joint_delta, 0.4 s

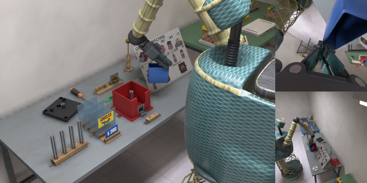R joints 150 -11 -3 122 -16 -67 -25, 487 -285 267, -58 -42 -70, 58 -81 0, 2. Torso joints 596. Base. Camera -340 1161 1191, 48 -68 -55, -82 -58 0

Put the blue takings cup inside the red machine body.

R493504633454371486501498 B500500500
